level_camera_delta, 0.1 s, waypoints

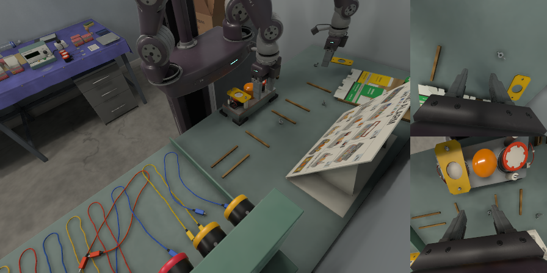R 154 477 608, 0 100 0, 78 -1 62, 57. L 502 553 878, -1 100 -1, 58 1 82, 48. Base. Camera 618, -10 75 65, 99 13 0

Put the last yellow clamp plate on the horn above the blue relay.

R500500500500499500500 L524506522501503499505 B499500500
